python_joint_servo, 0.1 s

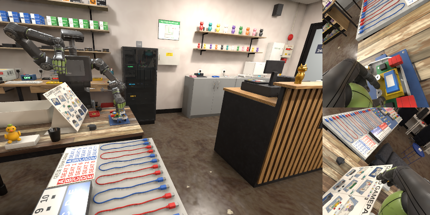R joints 142 24 -114 116 95 -69 87, 424 -44 1106, 0 0 -100, 100 0 0, 96, tips 15 -12 123, 21 106 124, 4 106 125, -13 107 122, -28 104 102. L joints 32 36 -25 94 24 -78 35, 563 309 806, -1 0 -100, -97 -22 1, 7, tips 16 -32 124, 16 -64 126, 6 -43 74, -10 -40 66, -21 -40 59. Torso joints 380. Base. Camera 1747 138 1244, -86 40 -32, 41 91 4
right.servo_j([2.481, 0.421, -1.987, 2.017, 1.666, -1.196, 1.527])
right.gripper.move(0.096)
right.move_thumb(0.015, -0.012, 0.123)
right.move_index(0.021, 0.106, 0.124)
right.move_middle(0.004, 0.106, 0.125)
right.move_ring(-0.013, 0.107, 0.122)
right.move_little(-0.028, 0.104, 0.102)
left.servo_j([0.554, 0.628, -0.435, 1.638, 0.416, -1.365, 0.615])
left.gripper.move(0.007)
left.move_thumb(0.016, -0.032, 0.124)
left.move_index(0.016, -0.064, 0.126)
left.move_middle(0.006, -0.043, 0.074)
left.move_ring(-0.010, -0.040, 0.066)
left.move_little(-0.021, -0.040, 0.059)
torso.move(0.380)
base.move(0.000, 0.000, 0.000)

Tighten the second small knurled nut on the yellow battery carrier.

left.servo_j([0.552, 0.628, -0.435, 1.638, 0.414, -1.366, 0.619])
left.gripper.move(0.010)
left.move_thumb(0.015, -0.029, 0.125)
left.move_index(0.016, -0.063, 0.126)
left.move_middle(0.006, -0.044, 0.074)
left.move_little(-0.022, -0.040, 0.059)
